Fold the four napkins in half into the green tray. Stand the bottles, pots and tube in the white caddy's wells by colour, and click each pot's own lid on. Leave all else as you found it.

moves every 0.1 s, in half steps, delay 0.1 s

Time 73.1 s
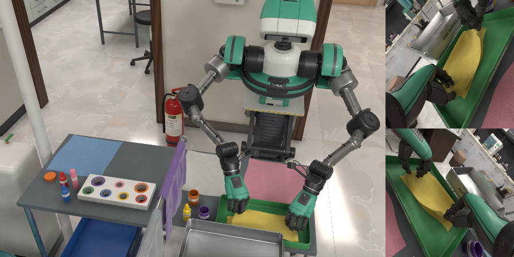C536 R544766491502600499531499405000t514548623i522547625m506553627r487547622l472549610e499713591 L591774482499600500567501574016t515468625i521438625m504438625r487442622l472438609e669721558

L501506502t500495500i500505500m500504500r500506500l501506500
Lt500494500i500506500m500504500r500506499l501506500
Lt500494500i500506500m500505500l500506500
Lt500494499i500506499m500505500
Lt500493499i499507498m500505500
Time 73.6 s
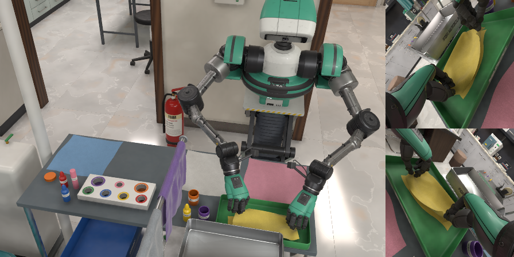C536 R544766491502600499531499405000t514548623i522547625m506553627r487547622l472549610e499713591 L591774482499600500567501574001t515461625i522445626m504445625r487452621l472449610e669721558

Lt500497499i499503499m500505500
Lm500505500
Lt501488496i499507497m501503498
Lt504471487i499516493m501506496
Lt506457475i498524488m501510493
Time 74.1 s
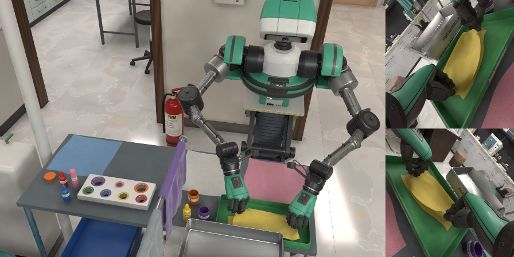C536 R544766491502600499531499405000t514548623i522547625m506553627r487547622l472549610e499713591 L591774482499600500567501574000t514461625i521446626m504450626r487453621l472451610e669721558

Lt507454472i496526487m501512493
hold
Lt507456472
Lt507456472i496528486
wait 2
L502500499
L502492499
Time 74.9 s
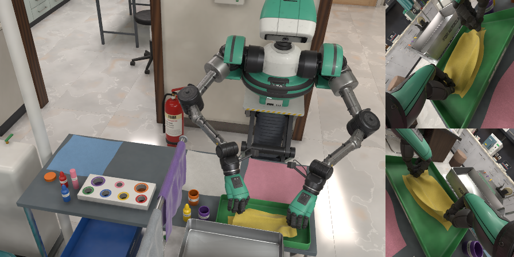C536 R544766491502600499531498405000t514548623i522547625m506553627r487547622l472549610e499713591 L591774482499600500567501574000t515457624i522445627m502451624r487453621l472451610e669721558

L502482499e505486494
L500474500i496530485
L500470500
L498470501
L500476500
